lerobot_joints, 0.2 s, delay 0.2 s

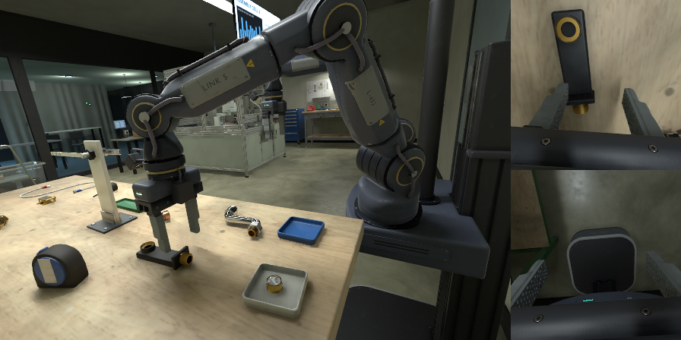R joints -33 34 7 76 -19 84 43, 445 11 164, 0 0 -100, 0 -100 0, 110. L joints 46 23 7 76 -18 70 -38, 390 559 44, -1 -2 -100, -6 -100 3, 60. Torso joints 420. Camera 46 824 267, 51 -82 -26, -86 -51 -8
{"right_j1.pos": -32.7, "right_j2.pos": 33.7, "right_j3.pos": 7.1, "right_j4.pos": 75.8, "right_j5.pos": -19.5, "right_j6.pos": 84.2, "right_j7.pos": 43.3, "right_grip.pos": 100, "left_j1.pos": 46.1, "left_j2.pos": 22.8, "left_j3.pos": 7.0, "left_j4.pos": 76.3, "left_j5.pos": -18.2, "left_j6.pos": 69.8, "left_j7.pos": -38.4, "left_grip.pos": 55, "t1.pos": 419.6}

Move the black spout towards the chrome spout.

{"right_j1.pos": -32.7, "right_j2.pos": 33.6, "right_j3.pos": 7.1, "right_j4.pos": 75.8, "right_j5.pos": -19.5, "right_j6.pos": 84.3, "right_j7.pos": 43.3, "right_grip.pos": 100, "left_j1.pos": 45.9, "left_j2.pos": 28.1, "left_j3.pos": 6.8, "left_j4.pos": 69.6, "left_j5.pos": -19.4, "left_j6.pos": 69.9, "left_j7.pos": -30.2, "left_grip.pos": 55, "t1.pos": 418.9}
